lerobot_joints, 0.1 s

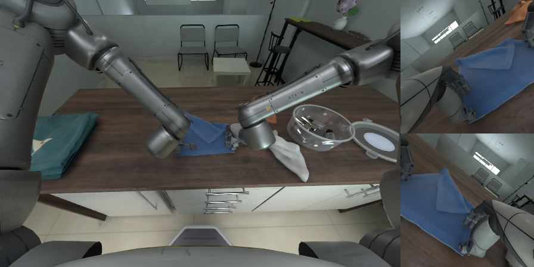R joints 101 54 -113 131 -143 61 -66, 512 -138 878, 7 4 -100, 99 12 8, 42, tips 14 22 134, 25 80 136, 6 80 135, -11 80 131. L joints 112 36 -120 130 -137 67 -42, 494 93 877, 8 -3 -100, -100 -5 -8, 42, tips 14 -22 134, 25 -80 135, 6 -80 135, -11 -80 131. Torso joints 683. Base. Head 0 49. Camera 134 -1 1379, 66 0 -75, 0 -100 0
{"right_j1.pos": 101.2, "right_j2.pos": 54.3, "right_j3.pos": -112.6, "right_j4.pos": 130.7, "right_j5.pos": -143.4, "right_j6.pos": 60.9, "right_j7.pos": -66.5, "right_grip.pos": 41, "right_thumb_x.pos": 13.8, "right_thumb_y.pos": 21.6, "right_thumb_z.pos": 134.1, "right_index_x.pos": 25.4, "right_index_y.pos": 80.0, "right_index_z.pos": 136.0, "right_middle_x.pos": 6.2, "right_middle_y.pos": 79.9, "right_middle_z.pos": 135.3, "right_ring_x.pos": -11.4, "right_ring_y.pos": 80.2, "right_ring_z.pos": 131.0, "left_j1.pos": 111.6, "left_j2.pos": 36.0, "left_j3.pos": -119.9, "left_j4.pos": 129.6, "left_j5.pos": -136.7, "left_j6.pos": 67.2, "left_j7.pos": -42.1, "left_grip.pos": 40, "left_thumb_x.pos": 13.8, "left_thumb_y.pos": -21.6, "left_thumb_z.pos": 133.9, "left_index_x.pos": 24.8, "left_index_y.pos": -79.7, "left_index_z.pos": 135.2, "left_middle_x.pos": 6.4, "left_middle_y.pos": -79.7, "left_middle_z.pos": 134.9, "left_ring_x.pos": -11.4, "left_ring_y.pos": -79.9, "left_ring_z.pos": 131.2, "t1.pos": 682.8, "forward.pos": 0.0, "left.pos": 0.0, "turn_left.pos": 0.0, "pan.pos": 0.0, "tilt.pos": 48.7}

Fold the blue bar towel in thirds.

{"right_j1.pos": 99.4, "right_j2.pos": 53.4, "right_j3.pos": -112.5, "right_j4.pos": 130.3, "right_j5.pos": -145.2, "right_j6.pos": 61.7, "right_j7.pos": -65.7, "right_grip.pos": 41, "right_thumb_x.pos": 13.7, "right_thumb_y.pos": 20.8, "right_thumb_z.pos": 134.4, "right_index_x.pos": 25.3, "right_index_y.pos": 80.4, "right_index_z.pos": 135.9, "right_middle_x.pos": 6.2, "right_middle_y.pos": 79.9, "right_middle_z.pos": 135.3, "right_ring_x.pos": -11.4, "right_ring_y.pos": 80.2, "right_ring_z.pos": 131.0, "left_j1.pos": 109.8, "left_j2.pos": 35.0, "left_j3.pos": -120.2, "left_j4.pos": 129.0, "left_j5.pos": -138.3, "left_j6.pos": 68.0, "left_j7.pos": -41.3, "left_grip.pos": 40, "left_thumb_x.pos": 13.7, "left_thumb_y.pos": -21.7, "left_thumb_z.pos": 133.8, "left_index_x.pos": 24.6, "left_index_y.pos": -79.7, "left_index_z.pos": 135.0, "left_middle_x.pos": 6.4, "left_middle_y.pos": -79.6, "left_middle_z.pos": 134.9, "left_ring_x.pos": -11.4, "left_ring_y.pos": -80.0, "left_ring_z.pos": 131.5, "t1.pos": 682.7, "forward.pos": 0.1, "left.pos": 0.0, "turn_left.pos": 0.0, "pan.pos": 0.1, "tilt.pos": 48.6}
